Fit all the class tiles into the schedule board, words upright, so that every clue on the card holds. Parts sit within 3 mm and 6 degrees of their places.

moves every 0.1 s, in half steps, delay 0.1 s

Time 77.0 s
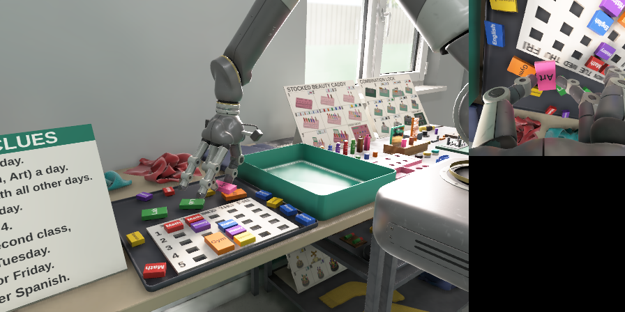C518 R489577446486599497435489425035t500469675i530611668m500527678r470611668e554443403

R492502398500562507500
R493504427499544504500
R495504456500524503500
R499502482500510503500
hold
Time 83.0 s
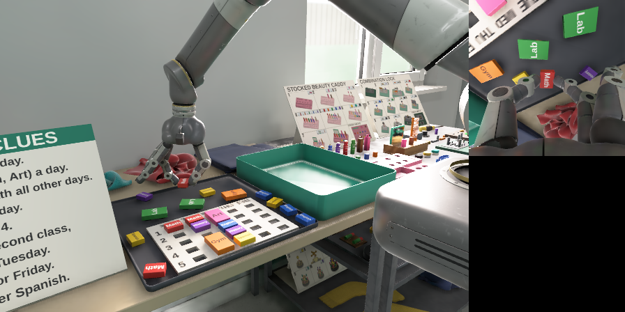C518 R465578458491599505401491508024t500476676i530612668m500523678r470612667e531458399

R589500432508578503500
R592500429508580503500
R586502433509576502500
R579502439508568499500
R557504455505550496500
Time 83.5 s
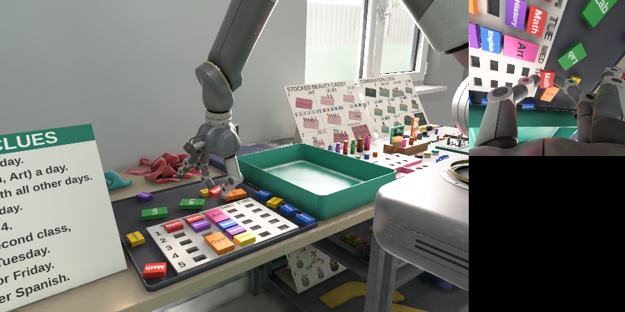C518 R489578440494598518432483571024t500476676i530612668m500523678r470612667e539442376

R533506473502532497500
R517506488502516497500
hold
hold
hold
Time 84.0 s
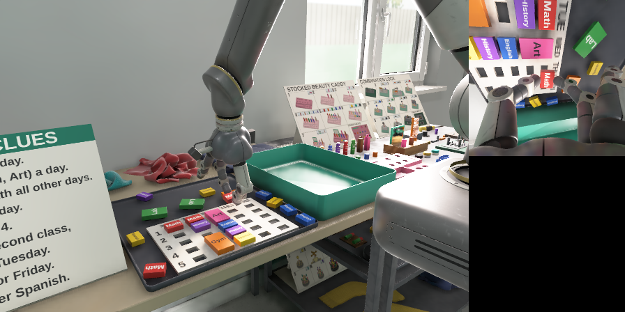C518 R496579434499598521449481584024t500476676i530612668m500523678r470611667e540440366

R500516500497496498500
R500532500
R499530502498498499500
R500518500
R500510497
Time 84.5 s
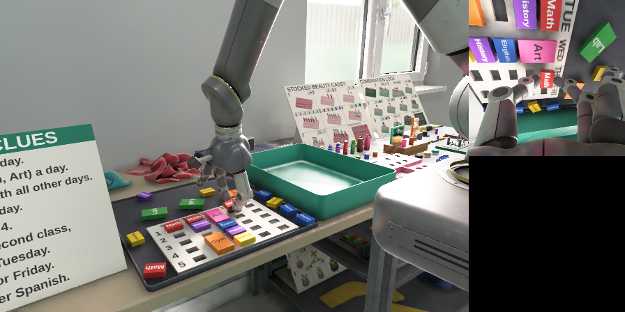C518 R496585434500598520447483583024t500476676i530612668m500523678r470611667e536443368

R500506497
R500502497499500502500
R501500496496498502500t500503500i500504497m500496499r500499501
R503502502486498502500t500501500i500501499m500498500r500499500
R501506508476500502500t500499500i500501500m500501500r500500499
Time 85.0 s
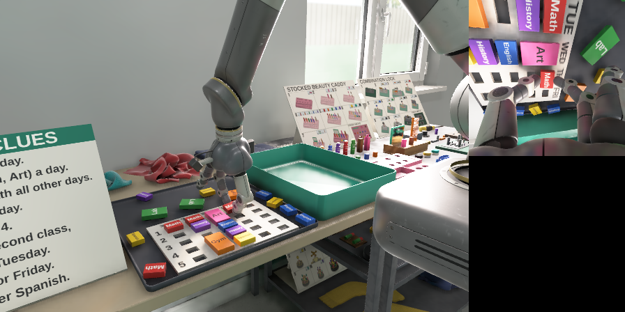C518 R496586434499598518446485583024t500476676i530612668m500523678r470611667e536443369

R500504510482500501500t500497500m500502500r500501499
R499498504
Ri500500501r500501500
Ri500501500r500502499
Rt500499500i500507495r500507495
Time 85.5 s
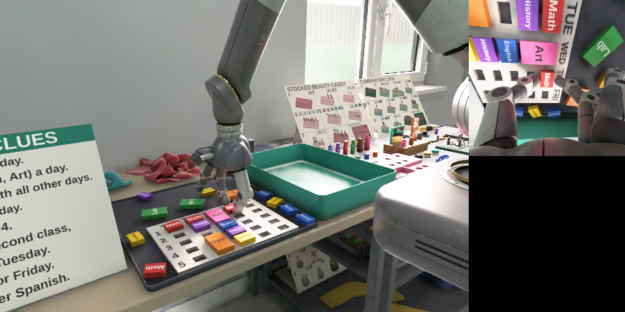C518 R496586435499600508446493584029t500473676i530612667m500525678r470612666e538444378

Ri500509493r500509493
R501498498i500509493r500509493
R503486500i500507494r500506495
R507474498t500496500m500503500r500504497
R531470489498496499500t500494500i500503497m500506500
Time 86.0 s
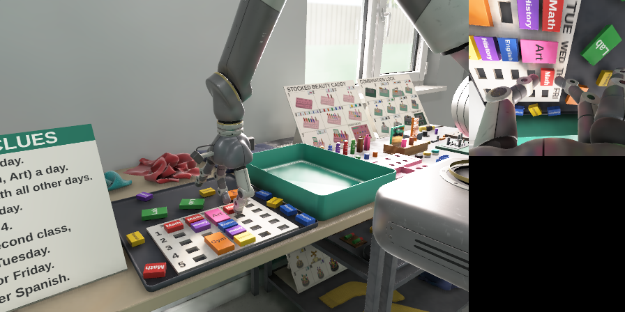C518 R496584435499600507446493584030t500472676i530622660m500526678r470623658e538443377

R564476478497494500500i500502498
R597488468497492500500
R620496461497490500500i500503497
R625500457496488499500
R620504458496488499500
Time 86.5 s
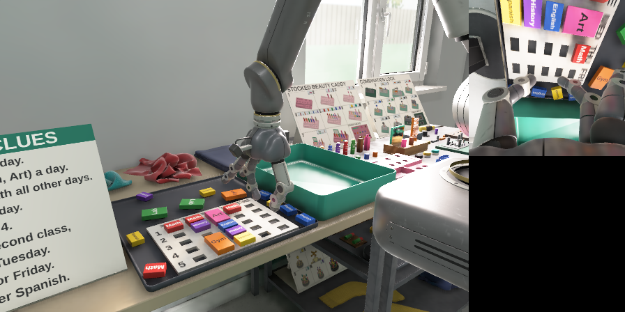C518 R520580427497600505440494580041t500467676i530622659m500531678r470624657e554433375

R593506467496492499500i500504496
R561506479497496498500
R527504491
R507500498
R500500500
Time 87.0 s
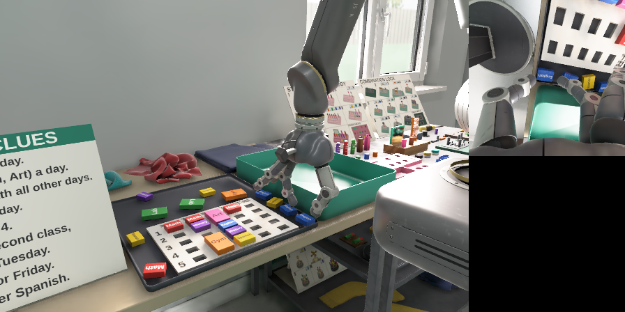C518 R538581420497600503435496576042t500466676i530622660m500531678r470624657e568428375

R500500500500498500500
hold
hold
R499520502
R499538502
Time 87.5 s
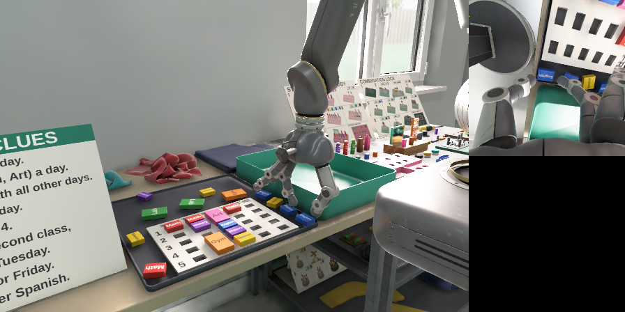C518 R538581420497600503435496576042t500466676i530622660m500531678r470624657e568428375

R500534500
R500518500t500505500i500503497m500495500
Rt500506500m500494500e488504499
R500502500m500494500
Rt500501499m500498499
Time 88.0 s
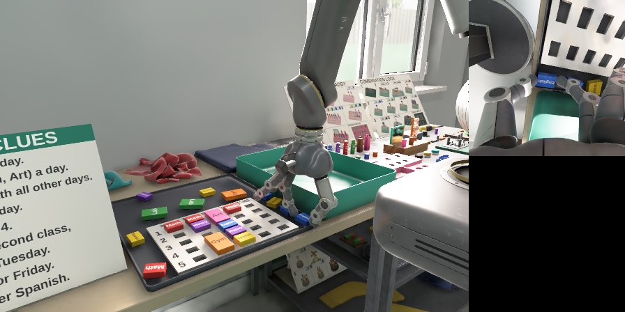C518 R538588420497600503435496576035t500470676i530621660m500528679r470624657e561431379

Rt500503499i500502499m500494498r500497503
R500502500i500499501r500494505
Rt500504499i500497502r500494505
R500496500i500496503
R500476500i500496503r500495504
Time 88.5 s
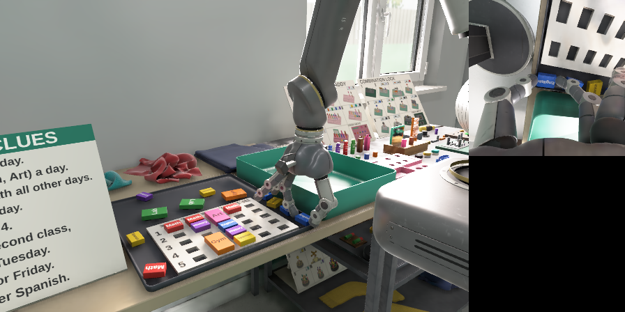C518 R538588420497600503435496576034t500470676i530619662m500527678r470619662e561431379

R497456500500498500500i500494504r500494504
R488452503501486498500
R474462505504468498500i500494504r500497502
R454480508507446498500r500498502
R440494510508426499500
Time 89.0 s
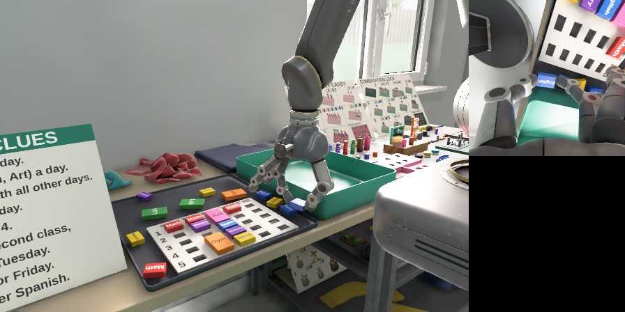C518 R534578421497600505422495563034t500470676i530612667m500527678r470613666e568427373

R430502512509416502500
R428502513510410503500r500500499
R428500513509408504500
R429500514508410506500
R434500515506418509500r500499500
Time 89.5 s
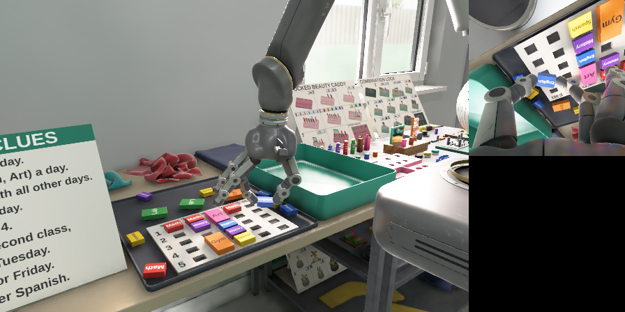C518 R514578424490599508402491484034t500470676i530611668m500527678r470611667e564430377

R442502511504428508500
R458504509502448507500
R474504505501468506500
R488502503501486506500
hold
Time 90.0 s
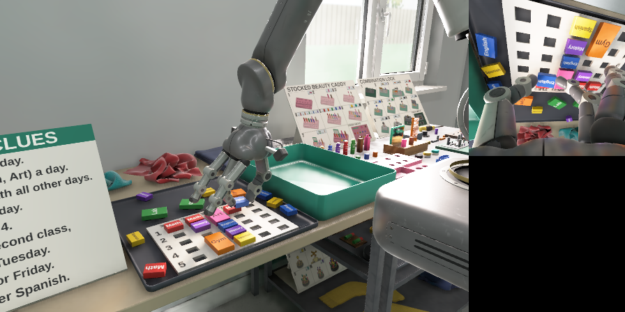C518 R502579427482598504423488437034t500470676i530611668m500527678r470610667e562432386

R503500500
hold
hold
R500500500
R500508500
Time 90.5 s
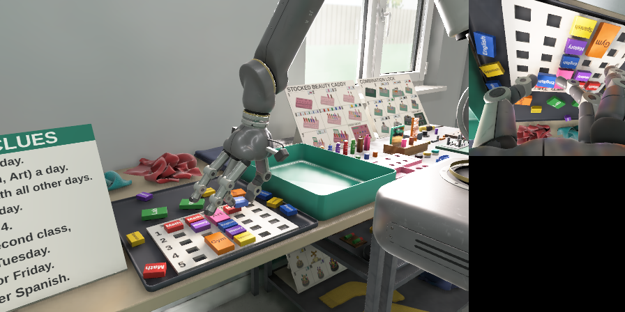C518 R502579427480598504423487437034t500470676i530611668m500527678r470610667e563432387

R502524501
R503530500
R501524498
R501514498
R502508501
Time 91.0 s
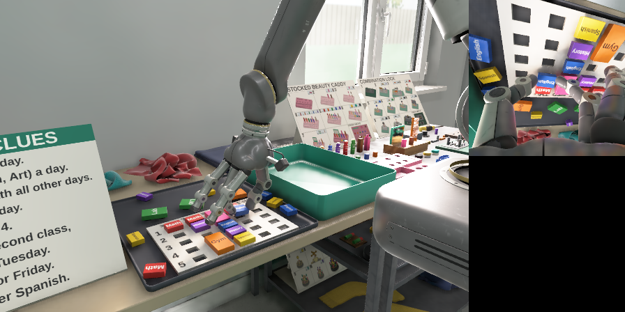C518 R502584426481598504423487437034t500470676i530611668m500527678r470610667e560435390

R503502502498500499500
R504500501497500498500
R502500501492500497500t500502500m500497500
R499502504484498491500t500499500m500499500e485514516
R498502506484498491500t500498500m500501500
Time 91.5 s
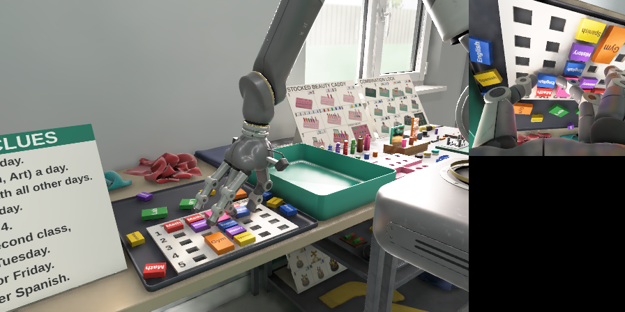C518 R503585427483599499423486438034t500470676i530611668m500528678r470610667e559436392

Rt500496500m500503500
R499500502
hold
Rt500499500i500505496r500505497
Ri500507495r500507495
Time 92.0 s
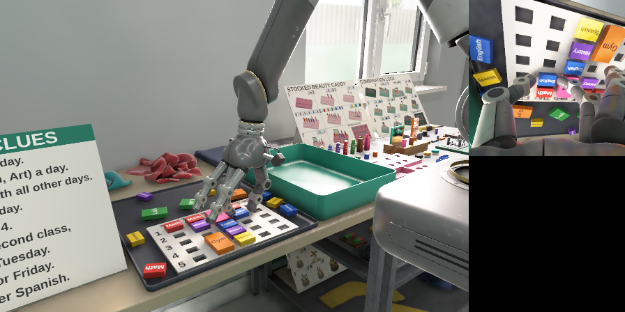C518 R502585427486599494423486438041t500467676i530611668m500531679r470610667e557437394

Ri500506496r500506496
R500494500
R498482499
R492474504500498500500t500501500i500507494m500497499r500508494
R479476511t500503499i500503498m500494498r500503498
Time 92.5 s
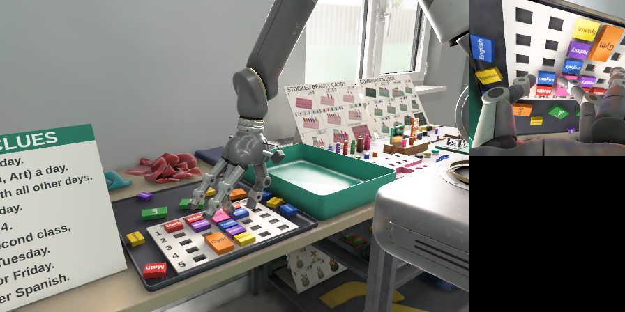C518 R502583427486599494423486438041t500467676i530618663m500531679r470617663e558437393

R459486521501498498500t500501500i500506495m500498500r500506495
R436496532504494498500t500503499i500499501m500496499r500499501
R417500540506494499500t500503500i500502498m500500501r500503497
R405500546506494499500t500502500i500502498m500497500r500501500
R398500551506492499500t500502501i500504496m500501501r500503498
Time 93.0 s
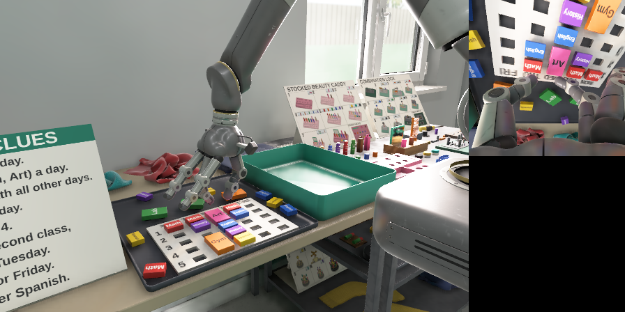C518 R486580435487599496426488434033t500470675i530621661m500526678r470623659e551441395

R397500553507492500500t500502500i500503497m500497499r500500501
R398500551507492500500t500501500i500505496m500501500r500500499e439554514
R398500551507492500500i500503497e439560514
R397500550508492503500i500504496e442566516
R397500550508492503500
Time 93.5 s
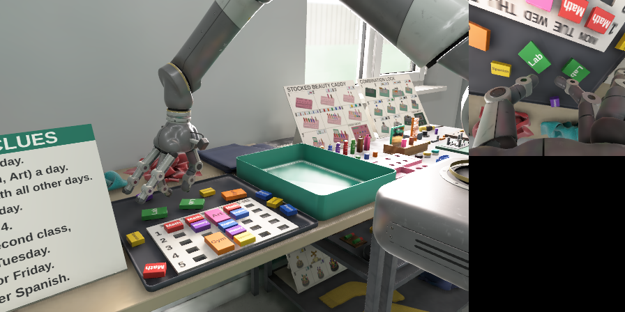C518 R457580450489599501431493428031t500471676i530623658m500526678r470623657e534456400

R406500547507492500500r500500501
R419504541506494502500
R439506531505496504500r500500501
R461504518503496502500
R480502510503498502500
